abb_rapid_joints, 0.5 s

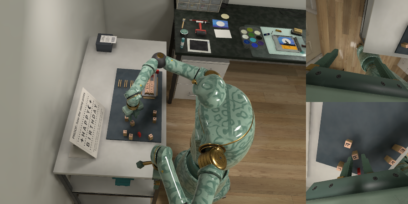R joints 111 20 -95 94 -117 105 -90, 519 -54 896, 0 0 -100, -76 -65 0, 27. L joints 132 77 -88 136 165 -133 111, 349 308 1011, 0 0 -100, 0 -100 0, 110. Torso joints 207. Base. Camera 397 752 2165, 1 -59 -80, -99 -11 7
T_ROB_R: MoveAbsJ [111.1,20.3,-95.0,94.3,-117.0,105.4,-90.2], vmax, fine, tool0;
T_ROB_R: g_MoveTo 26.8;
T_ROB_L: MoveAbsJ [131.8,76.8,-87.6,135.6,164.5,-132.8,111.5], vmax, fine, tool0;
T_ROB_L: g_MoveTo 110.0;
Set_torso [207.2];
Set_base [0.0,0.0,0.0];

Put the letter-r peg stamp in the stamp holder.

T_ROB_R: MoveAbsJ [110.5,18.6,-95.0,92.5,-117.0,104.5,-91.0], vmax, fine, tool0;
T_ROB_L: MoveAbsJ [131.7,76.8,-87.5,135.5,164.5,-132.7,111.4], vmax, fine, tool0;
Set_base [0.0,0.2,0.0];
